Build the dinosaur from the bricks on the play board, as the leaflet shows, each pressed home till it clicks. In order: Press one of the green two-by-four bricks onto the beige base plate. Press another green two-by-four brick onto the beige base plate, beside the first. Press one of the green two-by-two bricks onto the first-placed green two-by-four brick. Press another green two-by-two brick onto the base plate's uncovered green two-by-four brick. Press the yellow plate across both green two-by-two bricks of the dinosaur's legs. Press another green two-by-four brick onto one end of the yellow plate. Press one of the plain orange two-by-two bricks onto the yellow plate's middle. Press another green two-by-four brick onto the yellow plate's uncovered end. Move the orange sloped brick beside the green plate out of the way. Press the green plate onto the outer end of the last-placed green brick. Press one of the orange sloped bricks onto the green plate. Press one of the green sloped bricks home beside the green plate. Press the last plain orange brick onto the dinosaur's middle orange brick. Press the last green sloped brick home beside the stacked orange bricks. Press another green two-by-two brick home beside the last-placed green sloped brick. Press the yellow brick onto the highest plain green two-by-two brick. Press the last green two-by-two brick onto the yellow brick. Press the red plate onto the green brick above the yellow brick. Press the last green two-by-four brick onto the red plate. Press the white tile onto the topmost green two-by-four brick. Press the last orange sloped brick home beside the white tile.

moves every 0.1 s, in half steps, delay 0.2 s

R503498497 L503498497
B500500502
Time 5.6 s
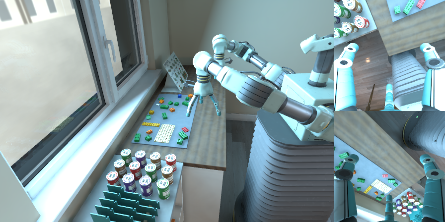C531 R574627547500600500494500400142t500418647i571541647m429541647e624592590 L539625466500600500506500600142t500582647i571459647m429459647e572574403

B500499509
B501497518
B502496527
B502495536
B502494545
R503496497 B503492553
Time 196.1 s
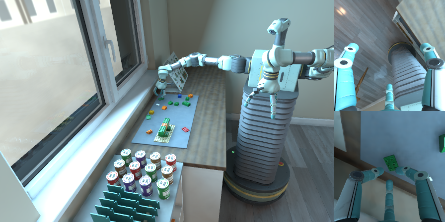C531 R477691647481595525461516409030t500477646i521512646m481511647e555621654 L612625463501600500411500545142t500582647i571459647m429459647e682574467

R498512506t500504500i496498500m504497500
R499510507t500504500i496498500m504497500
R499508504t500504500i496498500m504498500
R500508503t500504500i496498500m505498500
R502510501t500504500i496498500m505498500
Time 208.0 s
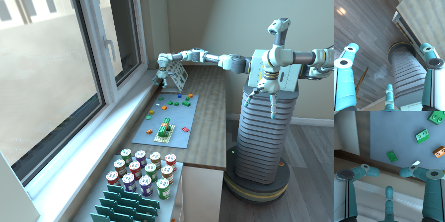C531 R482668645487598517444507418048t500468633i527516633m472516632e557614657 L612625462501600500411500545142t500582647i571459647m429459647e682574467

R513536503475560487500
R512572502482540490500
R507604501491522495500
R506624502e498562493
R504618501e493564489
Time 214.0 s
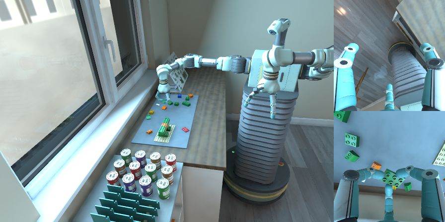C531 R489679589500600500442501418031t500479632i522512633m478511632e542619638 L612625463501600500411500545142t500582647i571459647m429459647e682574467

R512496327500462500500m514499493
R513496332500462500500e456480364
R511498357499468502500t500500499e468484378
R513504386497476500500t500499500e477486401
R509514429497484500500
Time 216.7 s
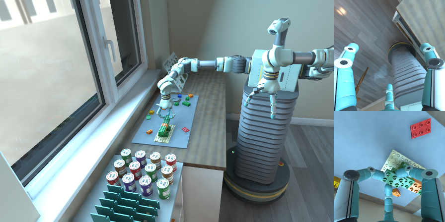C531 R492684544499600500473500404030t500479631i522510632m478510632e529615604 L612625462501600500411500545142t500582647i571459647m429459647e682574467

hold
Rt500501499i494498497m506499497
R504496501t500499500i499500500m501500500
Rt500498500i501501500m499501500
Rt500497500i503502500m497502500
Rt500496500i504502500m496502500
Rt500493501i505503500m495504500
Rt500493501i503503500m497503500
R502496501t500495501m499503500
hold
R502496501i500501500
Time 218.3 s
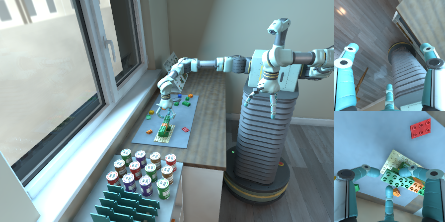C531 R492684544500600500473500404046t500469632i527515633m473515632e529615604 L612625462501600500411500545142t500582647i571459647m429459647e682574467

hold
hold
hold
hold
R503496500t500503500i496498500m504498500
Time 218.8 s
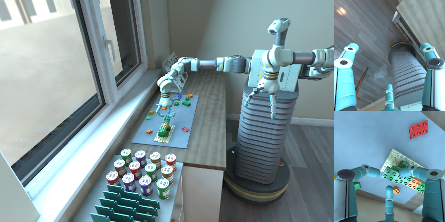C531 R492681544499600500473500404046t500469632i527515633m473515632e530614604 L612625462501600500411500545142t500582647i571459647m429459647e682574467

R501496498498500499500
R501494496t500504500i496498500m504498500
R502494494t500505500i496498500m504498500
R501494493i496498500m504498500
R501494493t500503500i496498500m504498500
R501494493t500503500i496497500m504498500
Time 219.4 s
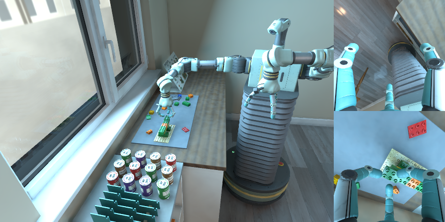C531 R492681543500600500473500404034t500475632i522513633m478513632e529614604 L612625463501600500411500545142t500582647i571459647m429459647e682574467

R502494491i496497500m504498500
R502492491t500503500i496497500m504498500
R500492490t500503500i496498500m504497500
R499492492t500504500i496498500m504497500
R499494492t500504500i496498500m504497500
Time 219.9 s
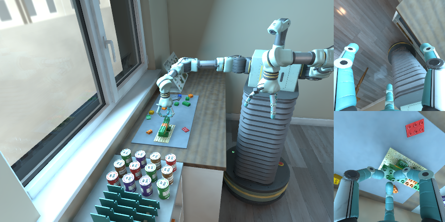C531 R492680542500600500473500404022t500479632i516509633m484510632e529614602 L612625463501600500411500545142t500582647i571459647m429459647e682574467

Rt500504500i496498500m504498500
R503496497t500504500i496498500m504498500
R504500498t500504500i496498500m504498500
R503504500t500504500i496497500m504498500
R503508500t500504500i495497500m504498500
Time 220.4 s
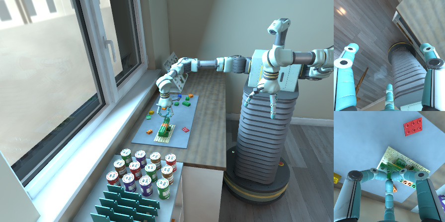C531 R491680540500600500473500404009t500486632i510506633m490506633e529614600 L612625462501600500411500545142t500582647i571459647m429459647e682574467

R503512500t500505500i495497500m504497500
R503514500t500505500m504498500
R504514501t500505500
R503516503t500501499i497499498m503499498
R503520503t500504497i493497495m507497495
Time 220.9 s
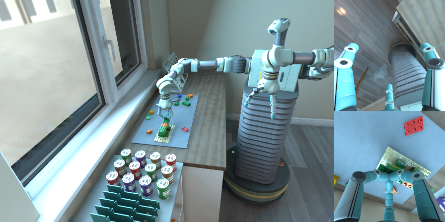C531 R491682540500600500473500404000t500491633i506503634m493503634e529614600 L612625462501600500411500545142t500582647i571459647m429459647e682574467

Rt500506495i489494492m510494492
Rt500508495i487493491m513494491
Ri487494491
hold
R502512504i488494492
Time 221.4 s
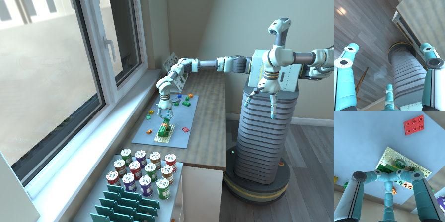C531 R491683540500600499473499404000t500493632i506502632m494502632e529615600 L612625463500600500411500545142t500582647i571459647m429459647e682574467

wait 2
R502502504t500506497i490495494m509496494
R502494504t500501499i496499498m504499498
R502482504m503498498
R502472507t500501499i496499498m503498498
R502460520500504500500t500501499i496499498
R501454542500508500500
R498462584500516500500
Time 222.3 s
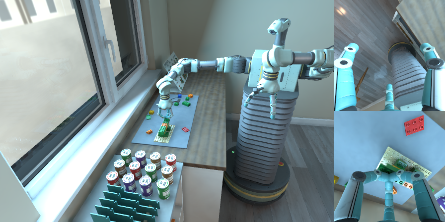C531 R491682540500600500473500404000t500491632i506503633m493503633e529614600 L611626462501600500411501545142t500582647i571459647m429459647e682574467

R494474621500524500500i497499498m503498498
R490488655500530500500t500495500i503503499m497502499
R490494673500534500500t500484502i515509500m486509500
R490496683500536500500t500478501i519512500m479513500
R492498684500536500500t500482500i519511500m482511500
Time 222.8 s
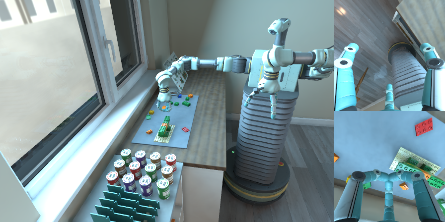C531 R490676555500600500463500407001t500490632i507503633m493503633e531614613 L612625462501600500411500545142t500582647i571459647m429459647e682574467

R490510683500536500500e553526603
R491526679503534500500t500497500e553532590
R491558656503530500500i502501500e545534571
R494584627503524500500t500501500e536530550
R497590583500516500500i499500500m501500500e521522528
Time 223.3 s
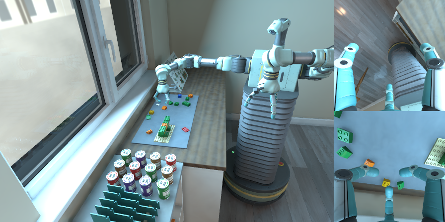C531 R487678589500600499443499418049t500467633i528516632m472516633e541618636 L612625463501600500411500545142t500582647i571459647m429459647e682574467

R500574547
R502546520
R504522508
hold
hold
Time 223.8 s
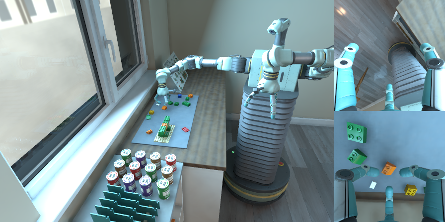C531 R486692606500600500434500425048t500468633i528516632m472516632e545623643 L612626463501600500411500545142t500582647i571459647m429459647e682574467

hold
hold
hold
R503508500
R504520501
R504532501
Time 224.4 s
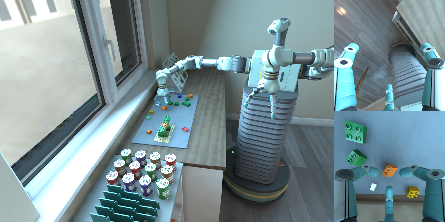C531 R486693606500600500434500425048t500468633i528516632m472516632e546623643 L612625463501600500411500545142t500582647i571459647m429459647e682574467

R504536501
R503532500
R503524500
hold
hold
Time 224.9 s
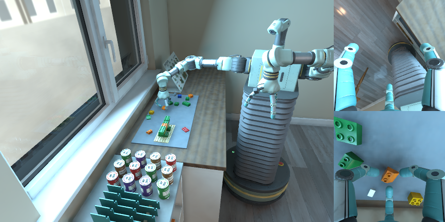C531 R486700606500600500434500425048t500468633i528516632m472516632e545624642 L612625463501600500411500545142t500582647i571459647m429459647e682574467

hold
Rt500503499i496497500m504498500
Rt500511499i490494500m510494500
Rt500511500m510494500
Rt500506500i491495500m509495500
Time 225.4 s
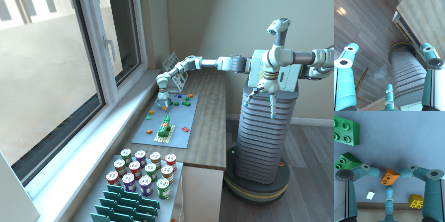C531 R486701606500600500434500425044t500470632i526515632m474515633e545624642 L612625463501600500411500545142t500582647i571459647m429459647e682574467

Rt500503500i501500500m500500499
Rt500500499i496498498m505499497
Rt500503497i492496495m510496494
R503498503t500506495i487493492m514493491
hold
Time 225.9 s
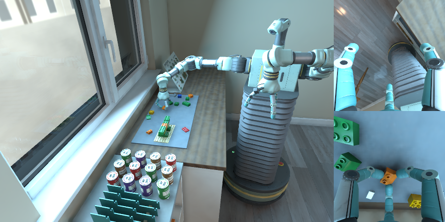C531 R486701606500600499434500425032t500478632i521512633m478512633e545624642 L612625462501600500411500545142t500582647i571459647m429459647e682574467

Rt500505497m515494491
Rt500505498m515495492
Rm515496492
Ri488493494
hold
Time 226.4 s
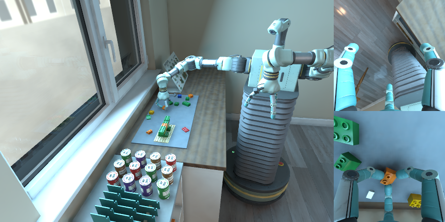C531 R486701606500600499434499425029t500479631i520512631m479509633e545624642 L612625462501600500411500545142t500582647i571459647m429459647e682574467

hold
R507482495503486500500
R507458485503470500500
R509416464503438500500i489493494m515496492
R508380442502408501500t500507497i493495498m509496496
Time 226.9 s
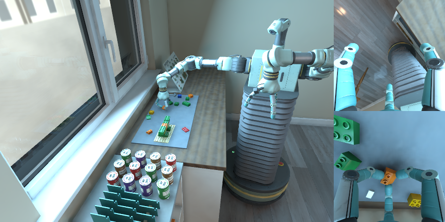C531 R486700606500600500436500423025t500480631i518511630m482510631e545624642 L612625463501600500411500545142t500582647i571459647m429459647e682574467

R510366428502384501500t500508497m506497498
R512374419502370501500m504497499
R511410416503364500500i494496496m504496498
R510444415503360500500t500504497i496496497m503496498
R510472415504360498500t500503498i497496498m501497499
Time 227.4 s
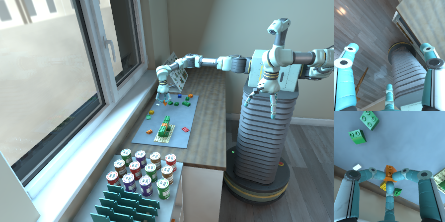C531 R487680594499600501493500400016t500482632i513508630m488508630e543619640 L612625462501600500411500545142t500582647i571459647m429459647e682574467

R510488415504358498500t500497504i505503505m495503504
R511494416503362497500
R509496438501396498500
R508496462t500499500
hold
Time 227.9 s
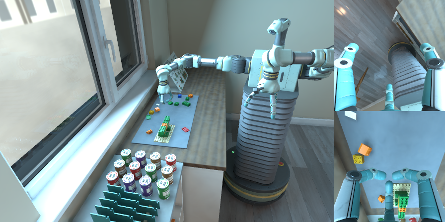C531 R489675579499600502574502433017t500483633i514508632m486508632e538616631 L612625462501600500411500545142t500582647i571459647m429459647e682574467

hold
hold
hold
R503486500t500499500i501501500m498501500
R503478500t500490501i508505500m491505500
Rt500485501i512507500m487507500
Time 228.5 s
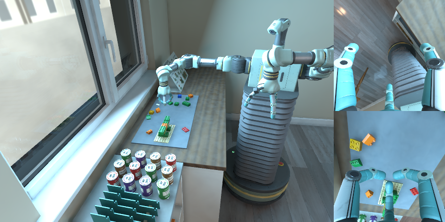C531 R489675575499600502585502448018t500483632i515508633m485508633e537616628 L612625463501600500411500545142t500582647i571459647m429459647e682574467

R504484501
hold
Rt500499499i503502500
hold
hold
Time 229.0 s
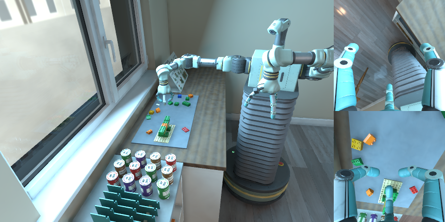C531 R489673575499600502585502447045t500469633i526515633m473515633e536616628 L612625462501600500411500545142t500582647i571459647m429459647e682574467

hold
R493494512500506500500
R481498526500516500500
R460522552497532500500
R443554572497544500500
R441586578497546500500
R449600569497540500500
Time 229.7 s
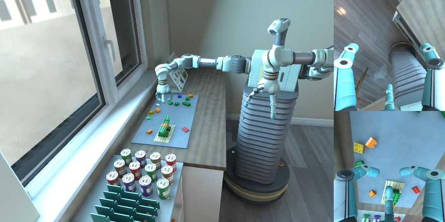C531 R487673578499600502582502442048t500468632i528516633m472516633e537616628 L612625462501600500411500545142t500582647i571459647m429459647e682574467

R466590547497528500500
R481568526
R494546511
R501532506
R503522503
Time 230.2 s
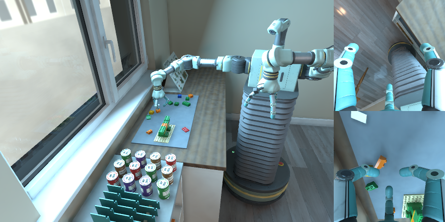C531 R478690589501600500566500425048t500468632i528516633m472516633e536617627 L611625463501600500411500545142t500582647i571459647m429459647e682574467

R503516503
hold
hold
hold
hold
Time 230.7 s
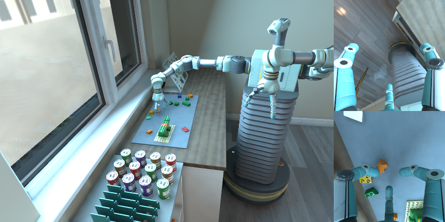C531 R477695590500600500565500424048t500468632i528516633m472516633e536618626 L612625463501600500411500545142t500582647i571459647m429459647e682574467

R500496503
R496496507
R495496509
R494498511
R494498511
R496498512
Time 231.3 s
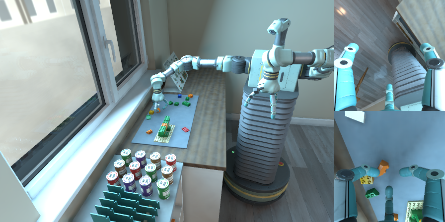C531 R476695590500600500565500424048t500468632i528516633m472516633e536618626 L612625462501600500411500545142t500582647i571459647m429459647e682574467

R497498510
R497498510
R495500509t500499501
R494500511
R494502511
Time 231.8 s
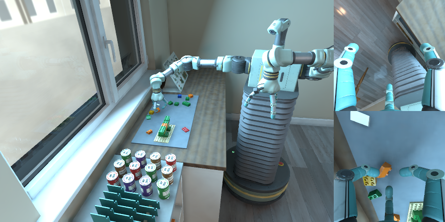C531 R475695592500600500565500424048t500469632i528516633m472516633e536618625 L612625463501600500411500545142t500582647i571459647m429459647e682574467

R494502511
R495504509
R495502509
R495504509
R495504509
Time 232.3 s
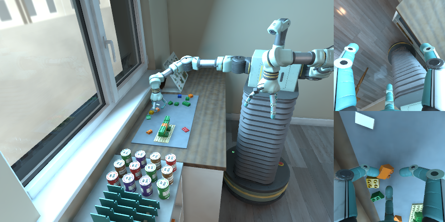C531 R473696594500600500565500424049t500467633i528516633m472516633e535618624 L612625463501600500411500545142t500582647i571459647m429459647e682574467

hold
hold
R499494507
R497490510
R493482515
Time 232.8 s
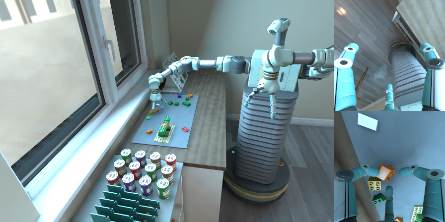C531 R472698595500600500565500424049t500467633i528516633m472516633e535619623 L612625462501600500411500545142t500582647i571459647m429459647e682574467

R489472517
R490450515
R493434512
R498442509
R502460504
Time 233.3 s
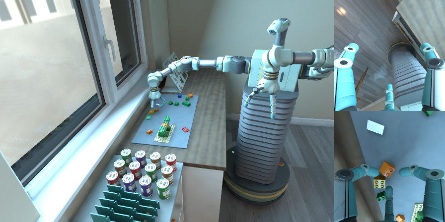C531 R470693598500600500565500424049t500467633i528516633m472516633e535618623 L612625463501600500411500545142t500582647i571459647m429459647e682574467

hold
hold
hold
hold
hold
R511492499
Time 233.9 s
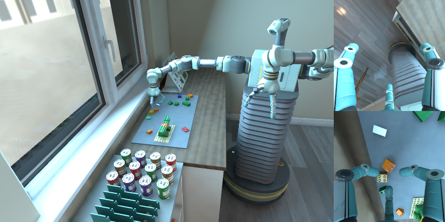C531 R470688598500600500565500424049t500467633i528516633m472516633e535617624 L612625462501600500411500545142t500582647i571459647m429459647e682574467

R521486496
R535476492
R544470490
R546470491
R540474492
R528482494
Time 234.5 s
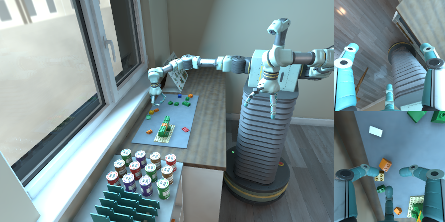C531 R473685597500600500565500424049t500467633i528516633m472516633e537617628 L612625463501600500411500545142t500582647i571459647m429459647e682574467

hold
hold
R506496499
hold
hold
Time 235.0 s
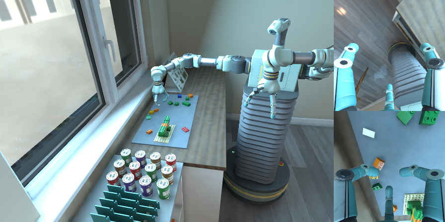C531 R478683596500600500565500424049t500467633i528516633m472516633e539616632 L612625462501600500411500545142t500582647i571459647m429459647e682574467

B501500500
B506501500
B517504500
B530507500
B541509500
B548510501
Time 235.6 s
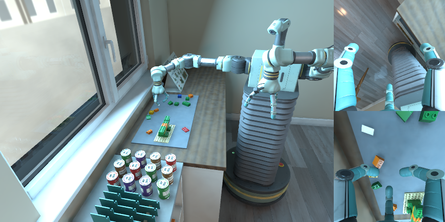C531 R477682593500600499565499424049t500467633i528516633m472516633e538616630 L611625460500600500411501545142t500582647i571459647m429459647e681574465

B550511501
B549511501
B543510500
B535508500
B523505500
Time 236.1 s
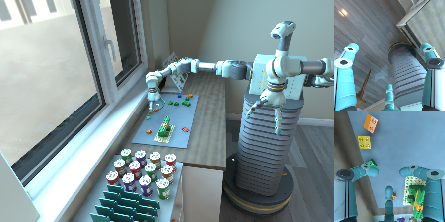C531 R471683567500600500565500424049t500467633i528516633m472516633e532616607 L604626434501600501411500545142t500582647i571459647m429459647e676574442

hold
hold
hold
hold
hold
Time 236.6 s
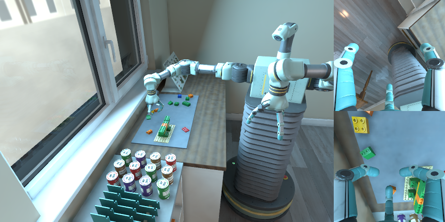C531 R469683561500600500565500424049t500467633i528516633m472516633e530616597 L603625427501600500411500545142t500582647i571459647m429459647e673573432

hold
hold
hold
hold
hold
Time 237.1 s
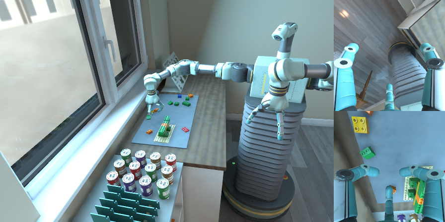C531 R469683560500600500565500424049t500467633i528516633m472516633e530616597 L603626426501600501411500545142t500582647i571459647m429459647e673574432

hold
hold
hold
hold
R499488486
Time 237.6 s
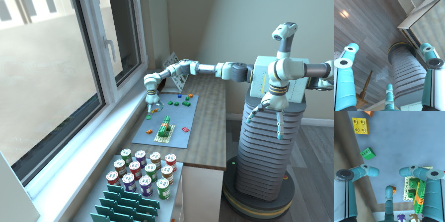C531 R469683560500600500565500424049t500467633i528516633m472516633e530616597 L603625427501600500411500545142t500582647i571459647m429459647e673574432

R493482468500498500500
R483482429500494500500
R473488398500492500500
R467498370500490500500
R463512359500490500500
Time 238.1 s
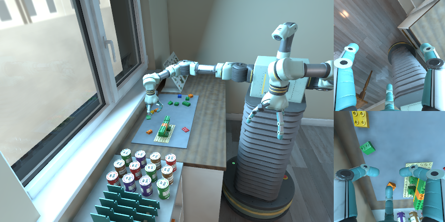C531 R467681555500600500566500425049t500467633i528516633m472516633e528616594 L603625427501600500411500545142t500582647i571459647m429459647e673574432

R469536374502490501500
R476558400
R487564437
R494558467499498502500
R500536487
